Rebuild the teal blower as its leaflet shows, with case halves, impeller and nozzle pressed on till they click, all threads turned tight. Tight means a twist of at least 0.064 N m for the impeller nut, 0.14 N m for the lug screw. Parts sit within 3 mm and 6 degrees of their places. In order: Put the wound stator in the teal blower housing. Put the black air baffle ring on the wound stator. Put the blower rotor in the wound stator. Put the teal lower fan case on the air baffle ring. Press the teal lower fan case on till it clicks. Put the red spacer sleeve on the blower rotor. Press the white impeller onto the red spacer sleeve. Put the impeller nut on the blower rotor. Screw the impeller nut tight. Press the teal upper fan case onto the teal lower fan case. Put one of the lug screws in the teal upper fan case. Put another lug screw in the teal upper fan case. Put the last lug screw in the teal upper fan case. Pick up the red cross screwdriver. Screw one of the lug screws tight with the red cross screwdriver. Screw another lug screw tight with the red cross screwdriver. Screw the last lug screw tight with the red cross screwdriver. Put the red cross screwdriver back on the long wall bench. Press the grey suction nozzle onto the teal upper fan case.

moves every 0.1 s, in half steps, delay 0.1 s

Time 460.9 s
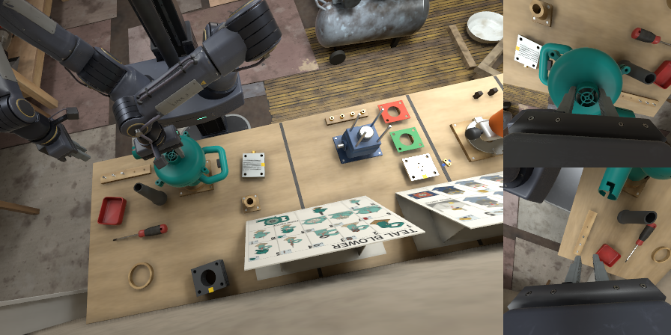C568 R354664329500600500561500421022e329574391 L422670326500600499406500465041e488596355

hold
L496504496500498500510
L496504496500498500509
hold
hold
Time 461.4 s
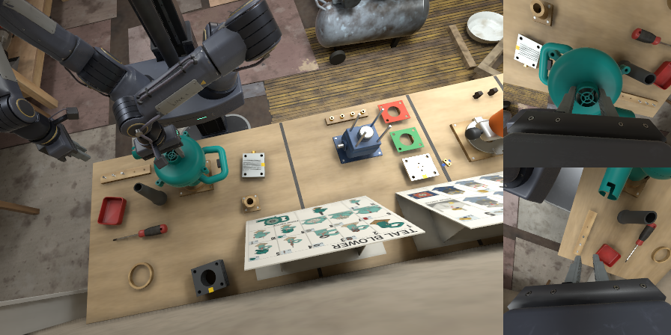C568 R354664329500600500561500421022e329574391 L422670326500600499407500464041e488596356

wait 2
L498502496
L498506496
L498510496
L498512496
L498516496
L498520496
L498524496
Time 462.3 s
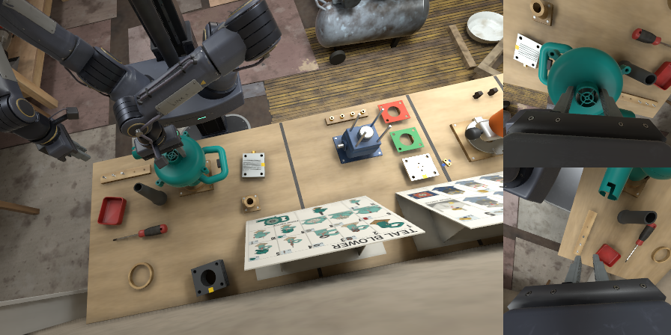C568 R354664329500600500561500421022e329573391 L422671326500600499407500464050e488596355

L498530496
L498532496
L498536496
L498540496
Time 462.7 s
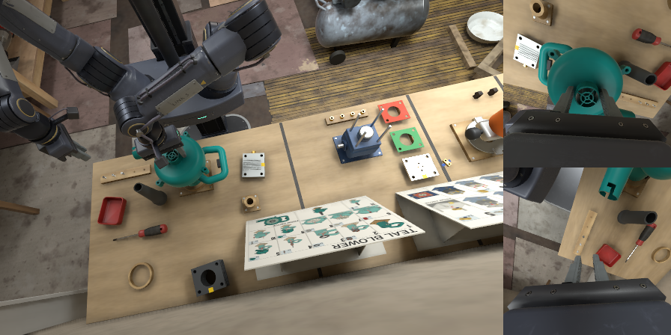C568 R354664329500600500561500421022e329573390 L422671326500600499407500464050e488596355

hold
hold
L498528496
L498516496
L498504496
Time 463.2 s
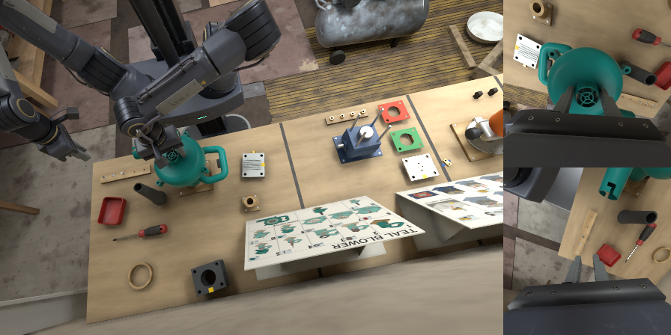C568 R354664329500600500561500421022e329573390 L422671326500600499407500464050e488596355

L498496496500500500460e520484528
L496494496500500500460
L496496498500500502460
hold
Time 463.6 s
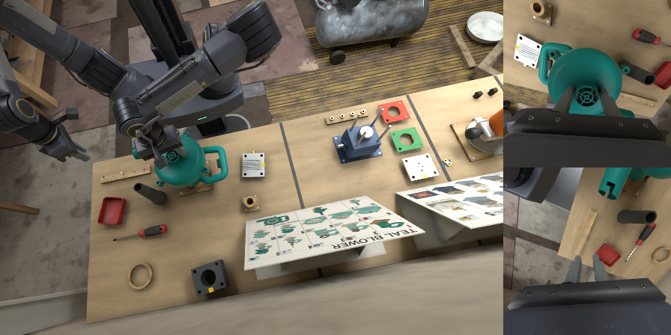C568 R354664329500600500561500421022e329574391 L422670326500600500407500464050e488597355

L498502496500500500460
L498502496500500500490
L498502496500500500490
L496502496500500500490
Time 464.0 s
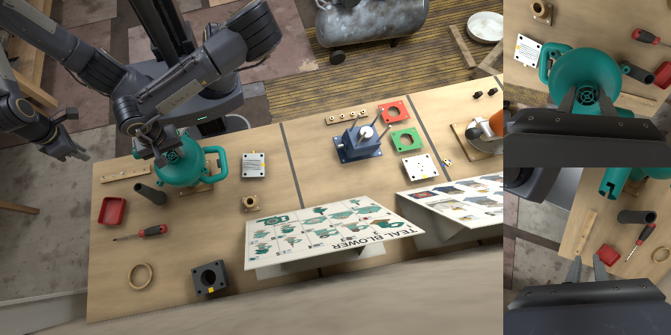C568 R354664329500600500561500421022e329574391 L422670326500600499407499464041e488596356

L496502496
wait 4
L498500496
L498498496
hold
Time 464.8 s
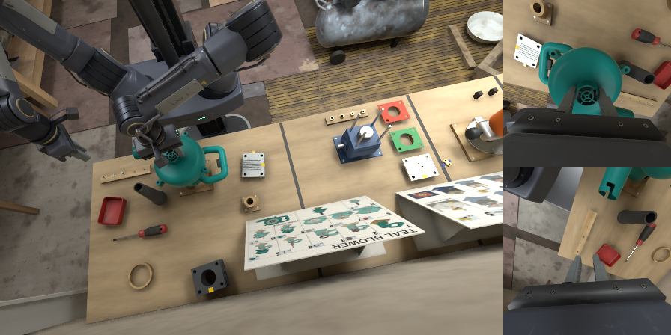C568 R354664329500600500561500421022e329574391 L422670326500600499407500464041e488596356

hold
hold
hold
L498494496
L498488496
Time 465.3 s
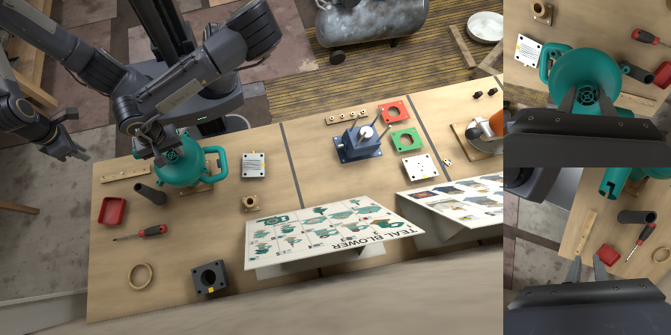C568 R354664329500600500561500421022e329574391 L422670326500600499407500464041e488596356

L496496496
L496510496
L496514496
L498510496
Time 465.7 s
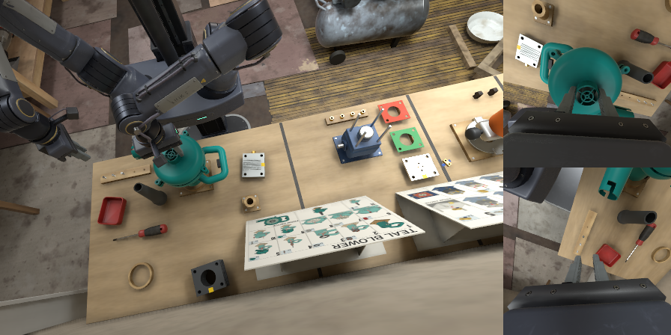C568 R354664329500600500561500421022e329574391 L422669326500600499407500464041e488596356

L498506496
hold
hold
L498506496500496500500
L498506496500492500500
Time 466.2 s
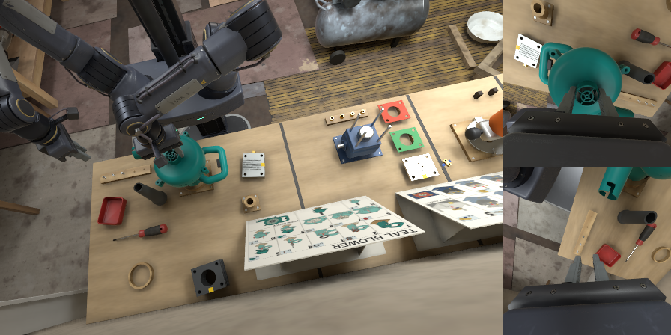C568 R354664329500600500561500421022e329574391 L422670326500600499407500463041e488596356

hold
hold
L498506496500506500500
L498506496500512500500
